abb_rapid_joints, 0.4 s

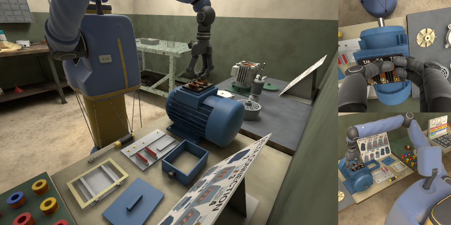R joints 123 1 -101 96 -77 31 101, 643 215 265, -1 0 -100, 9 100 0, 0, tips 0 -13 159, 15 6 158, -15 12 161. Torso joints 506. Camera 1155 -418 534, -65 57 -51, 65 76 2
MoveAbsJ [122.6,1.1,-100.6,96.1,-76.5,31.4,100.7], vmax, fine, tool0;
g_MoveTo 0.0;
Set_thumb [0.0,-13.0,159.0];
Set_index [15.2,5.9,157.9];
Set_middle [-15.2,11.8,161.1];
Set_torso [506.2];

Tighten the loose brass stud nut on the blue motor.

MoveAbsJ [122.0,0.6,-100.0,95.4,-77.4,30.8,139.0], vmax, fine, tool0;
g_MoveTo 0.1;
Set_thumb [0.0,-8.1,156.2];
Set_index [15.2,6.6,158.0];
Set_middle [-15.2,4.4,157.2];
